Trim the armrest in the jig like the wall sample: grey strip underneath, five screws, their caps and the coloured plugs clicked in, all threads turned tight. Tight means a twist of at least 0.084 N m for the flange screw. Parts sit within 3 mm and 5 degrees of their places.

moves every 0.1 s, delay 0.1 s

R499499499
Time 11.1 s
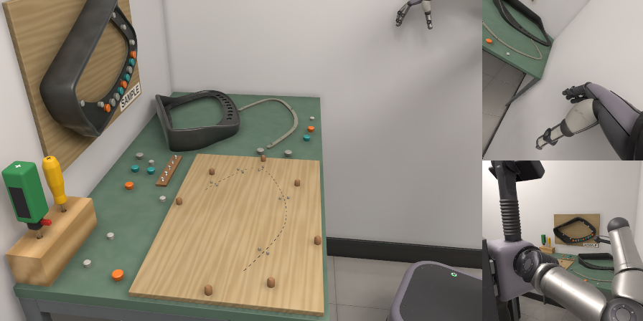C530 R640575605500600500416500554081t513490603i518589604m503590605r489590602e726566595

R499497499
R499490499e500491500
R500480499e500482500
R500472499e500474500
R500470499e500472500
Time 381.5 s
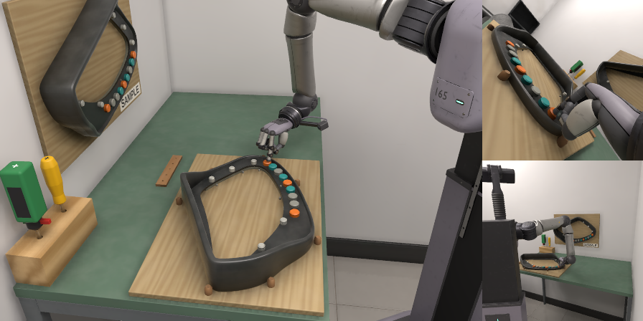C530 R516635494470587461434452442000t517537568i515538604m505537562r492534556e537537513

R500512500i499500500
R498503499i499501500
R498494497
R501491491
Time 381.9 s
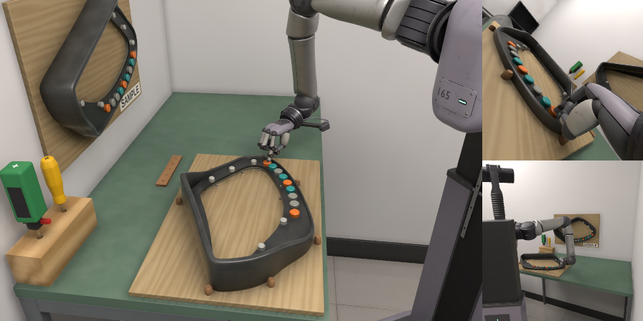C530 R517636494470587461434451443000t518537568i514541605m505537562r492534556e538538513

R506491486
R510498484i500501500
R510506486
R507513491i500501500
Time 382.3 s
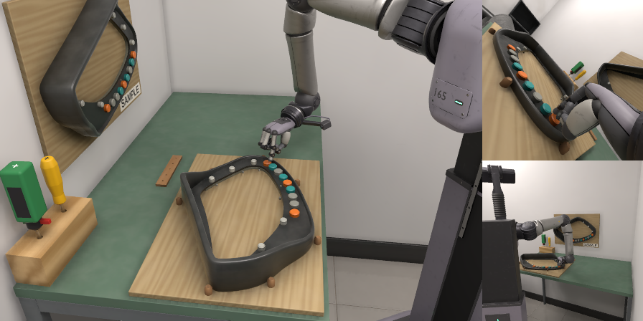C530 R518634490471588462434453442000t518537568i515539604m505537562r492534556e537535511

R504516496i500501500
R502514499
R501511498
R500502497i500499500
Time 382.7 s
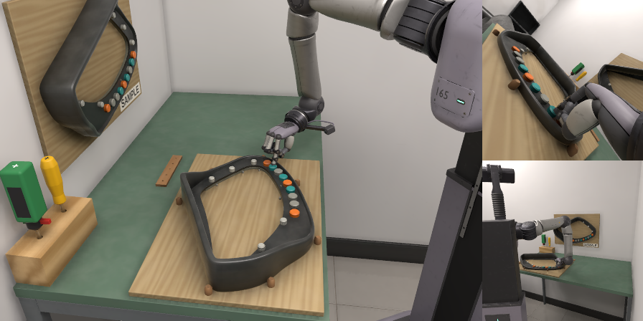C530 R520636489469587461434451443000t518537568i514541605m505537562r492534556e537538513

R499493495
R502490488
R507491482e500490498
R510498480e501499501
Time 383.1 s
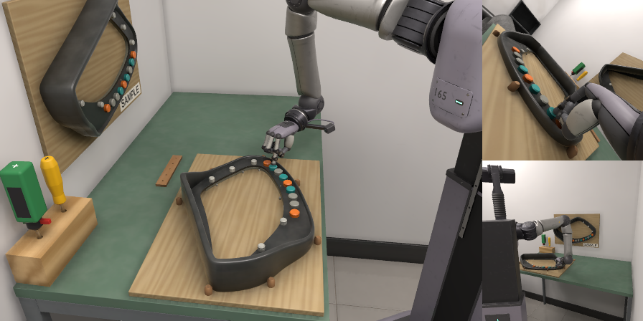C530 R520635488471588462434452442000t518537568i514540605m505537562r492534556e537536511

R509507484e502507505
R506514490
R503516496
R502514499
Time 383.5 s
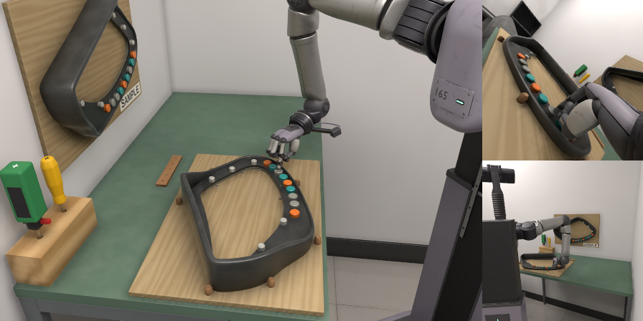C530 R522635482470587461434452443000t518537568i514540605m505537562r492534556e537536512

R500511498
R498502497
R498493494
R501490488i501494498
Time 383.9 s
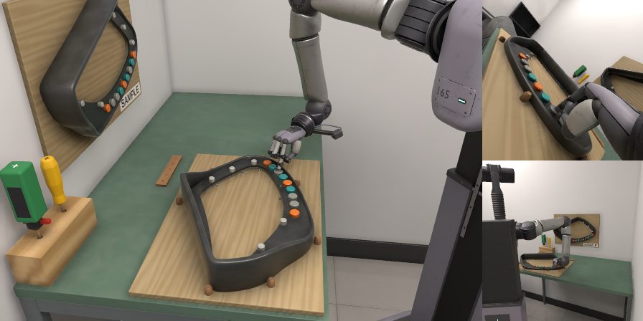C530 R523636483469587461434451443000t518537568i514544606m505537562r492534556e538538513

R506491481i501495498
R508498480i500499500
R507506483
R505514490
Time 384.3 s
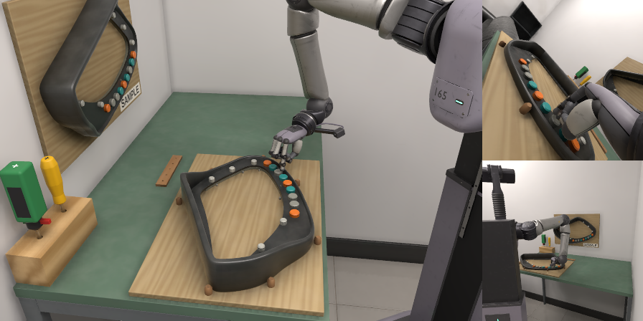C530 R524634478471588462434453442000t518537568i515538604m505537562r492534556e536535511

R503516495i500501500
R502514498
R501512497
R498503496i500499500
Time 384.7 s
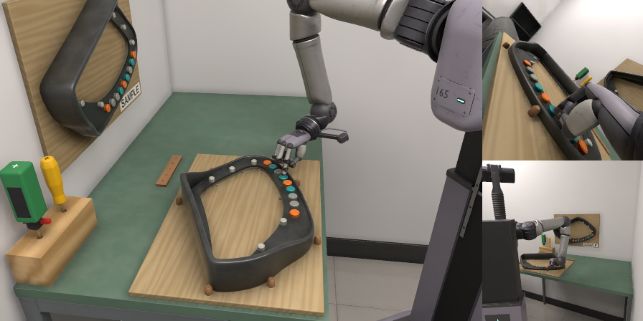C530 R526636476469587461434451443000t518537568i514543605m505537562r492534556e537538512

R498493494i501497499
R499490487i501496499
R503491480i500497499
R506498480i500498499e501501502
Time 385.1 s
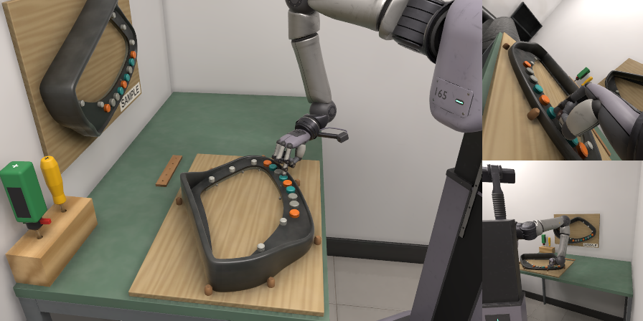C530 R525635474471588462434452442000t518537568i515541605m505537562r492534556e536536511

R506507483i500499500
R504514490
R502516495
R501514498
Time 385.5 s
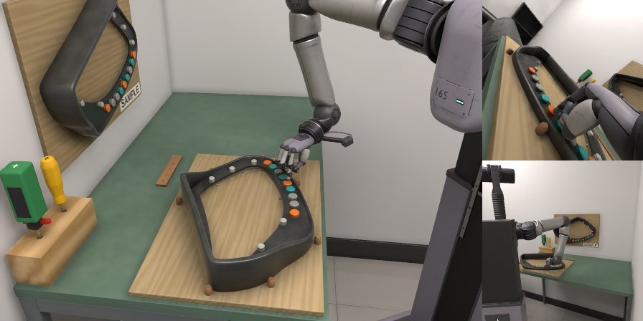C530 R527635469470587461434452443000t518537568i514540605m505537562r492534556e537538512

R500512498
R498503497
R497494495
R498491490i501495498
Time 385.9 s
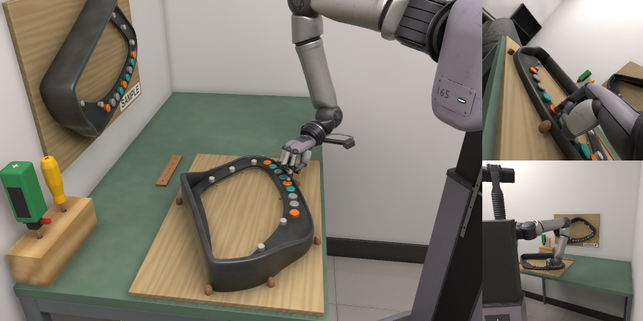C530 R528636469469587461434451443000t518537568i514544606m505537562r492534556e537539513

R501490485i501496499
R504494481i500499500
R505498479
R503501485i500501500
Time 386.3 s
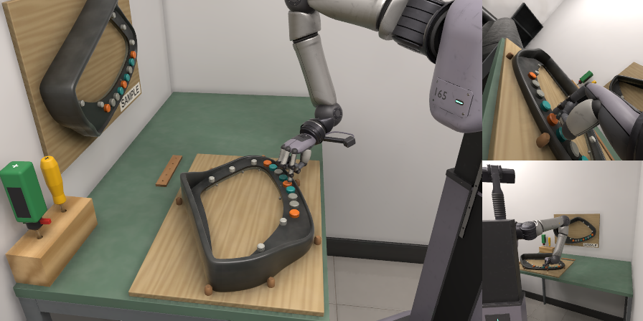C530 R528633465471588462434453442000t518537568i515539604m505537562r492534556e536537511

R502501491i500501500
hold
hold
hold
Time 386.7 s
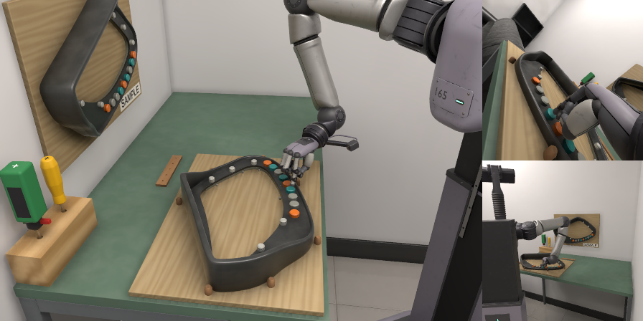C530 R529634461471588462434453442000t517537568i515538604m505537562r492534556e536538511

hold
R500505500
R500510500
R500514500
R501514500
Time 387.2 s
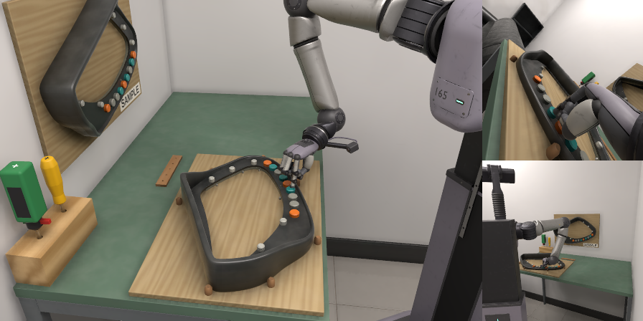C530 R528635461470587461434452442000t517537568i515538604m505537562r492534556e536540511

R500514500
R499511500i499502501
R498502499i499502501
R497493497
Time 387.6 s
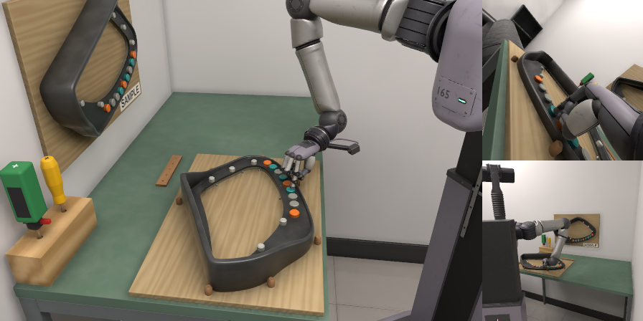C530 R529636462469587461434451443000t518537568i514542605m505537562r492534556e536542512

R497490488i500499500e500490498
R499491480i500499499
R502498477
R503507480
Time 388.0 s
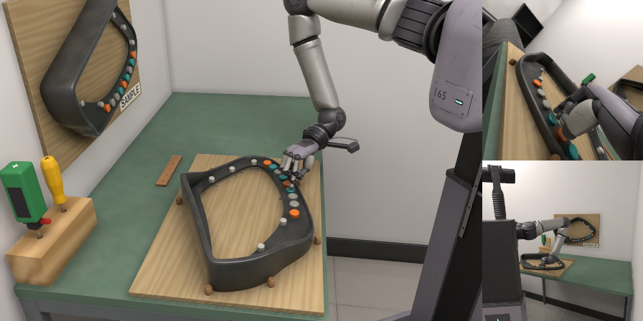C530 R528634458471588462434453442000t518537568i514540605m505537562r492534556e536539511

R501514488
R501516495i500501500
R501514499i500501500
R500512499
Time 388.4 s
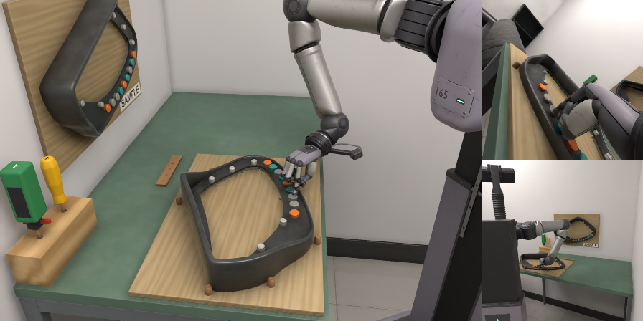C530 R529636454470587461434451443000t517537568i515540604m505537562r492534556e535543511

R499502498i500500501
R498493496
R498490487
R499491479i500501500
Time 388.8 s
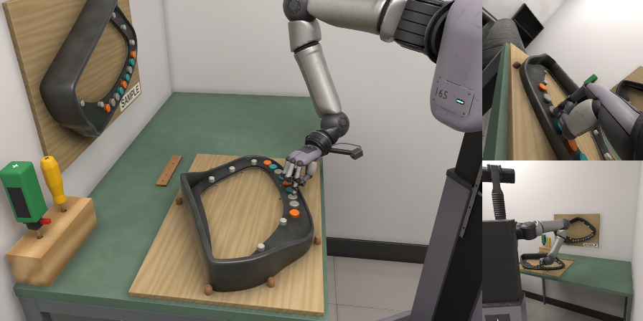C530 R529635454470587462434452442000t518537568i515540604m505537562r492534556e535543511

R501498477i500501500
R501507481
R501514488
R501517495
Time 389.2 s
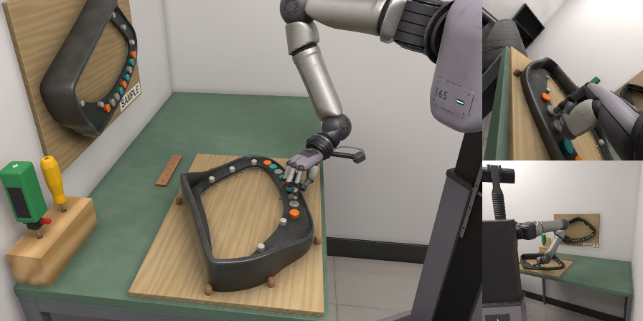C530 R529635447471588462434453442000t518537568i515541604m505537562r492534556e534543508

R501514499i500499500
R500511500
R498502498
R497492495i501494498e503491503
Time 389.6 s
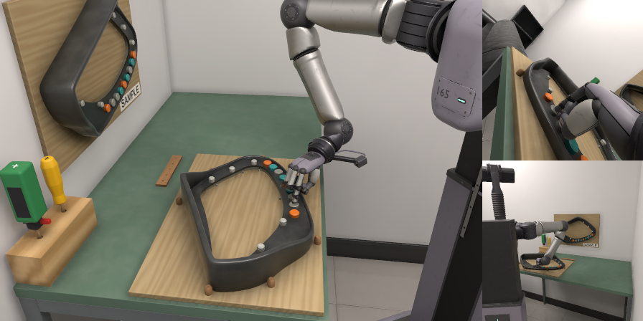C530 R530636447469587461434451443000t518537568i514545606m505537562r492534556e533547508

R497490487i501494498e500490501
R498490479i501495499
R499498477i500499500
R499507479i500501501
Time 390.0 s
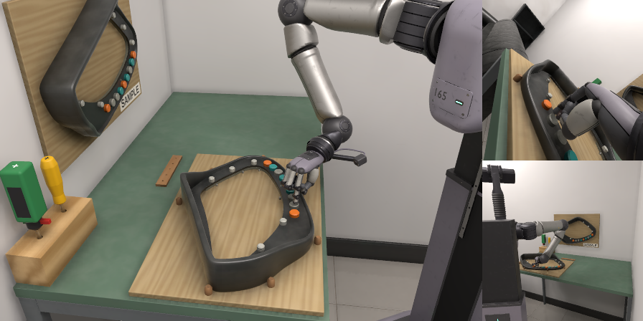C530 R529633442471588462434453442000t518537568i515539604m505537562r492534556e533545507

R499514487
R500517494
R501514498
R501512499
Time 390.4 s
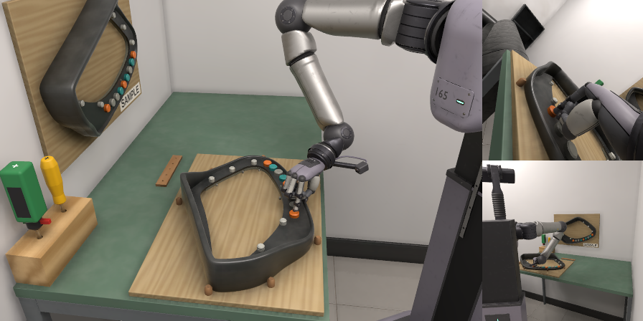C530 R529636438470587461434451443000t518537568i514541605m505537562r492534556e530548503

R498505497
R498498497
R498492497
R499488497
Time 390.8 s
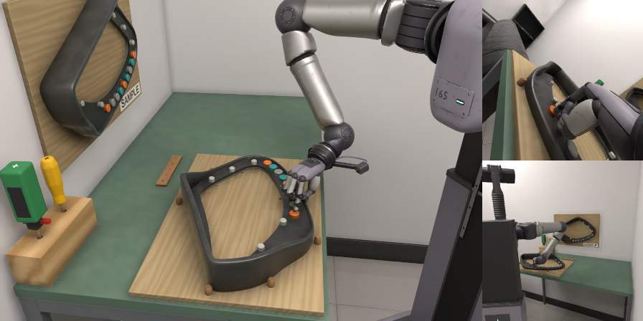C530 R529635438470587462434452443000t518537568i515540605m505537562r492534556e530548503

Ri499500500
R501493500
Ri500501500
hold
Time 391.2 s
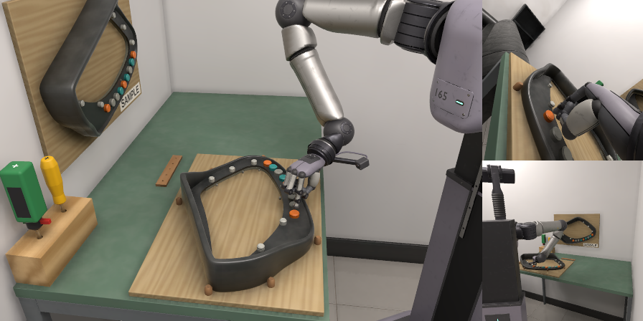C530 R528633438471588462434453442000t518537568i514540604m505537562r492534556e531545504

hold
R499487498
R496473497i500501500
R488458493
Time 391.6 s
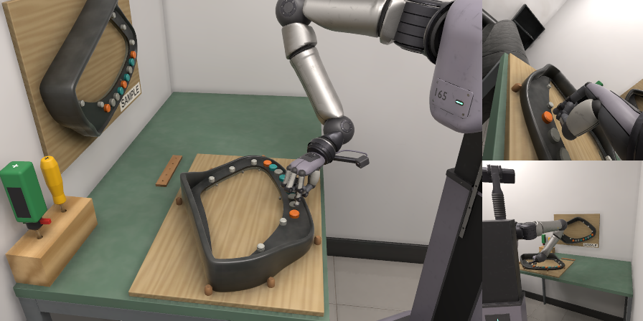C530 R528630438471588462434453442000t518537568i515539604m505537562r492534556e531544504

R481452490i500501500
R477457488i500501500
R479466489
R486480492i500501500
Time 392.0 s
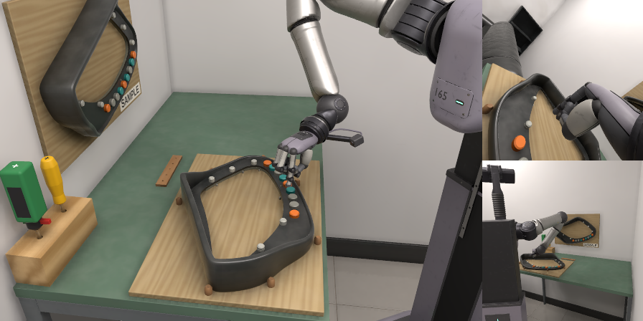C530 R522616435471588462434453442000t517537568i515538604m505537562r492534556e535530506

Ri499503501
hold
Ri499501501
Ri500501500
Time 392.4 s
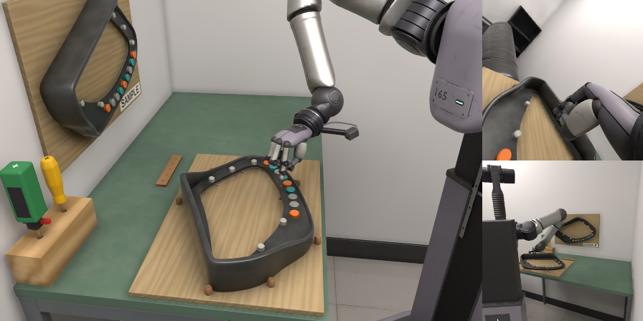C530 R519612433471588462434453442000t517537568i515539604m505537562r492534556e536525506

Ri500501500
hold
hold
Rt500500506i499507502m500500503
Rt498493524i499523504m499501517r499499511
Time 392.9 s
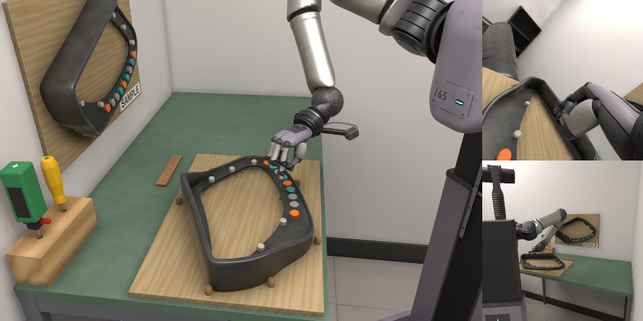C530 R519613433471588462434453442000t518537568i515540604m505537562r492534556e536525505

Rt496472536i500534503m499518536r499507531
Rt496457530i502540499m499546539r497537545
Rt497460515i502526497m499546526r499552537
Rt499473501i502517496m499534509r499546517
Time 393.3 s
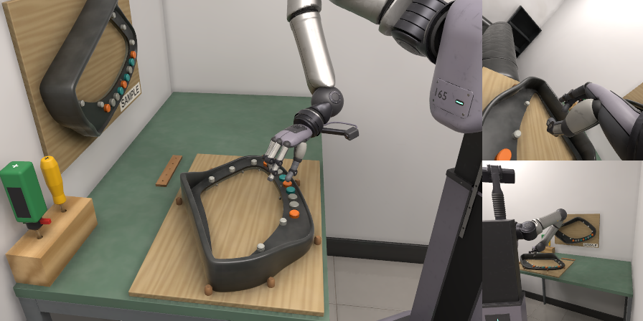C530 R519613433471588462434453442049t514508605i515577607m504562603r491549595e536525505

Rt499488498i503508498m500518500r500525502
Rr500513498
hold
Rt500499500m500502500
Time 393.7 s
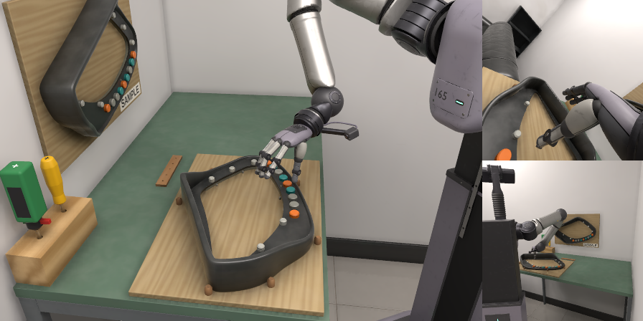C530 R519613433471588462434453442081t512490603i518589604m504588605r490587603e536525506

hold
hold
hold
hold
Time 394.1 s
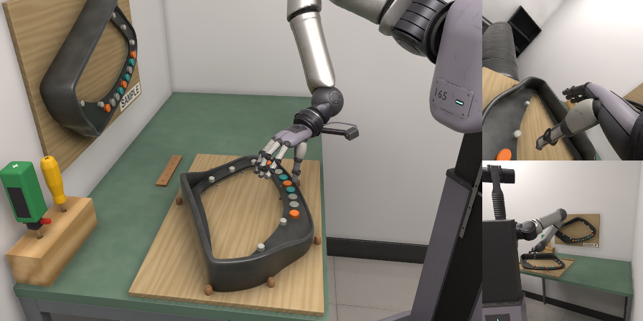C530 R519613433471588462434453442081t512489603i518589604m504589605r490590602e536525506

hold
hold
hold
hold
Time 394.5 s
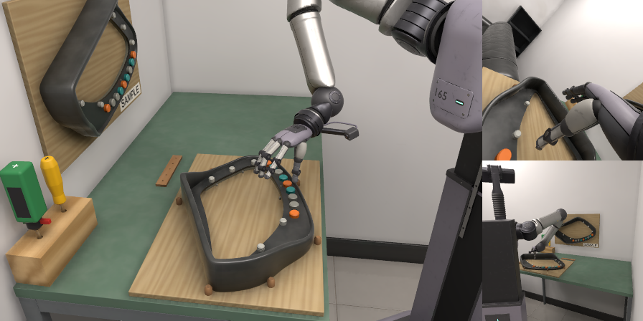C530 R519613433471588462434453442081t512489603i518589604m504589605r490590602e536525505

done
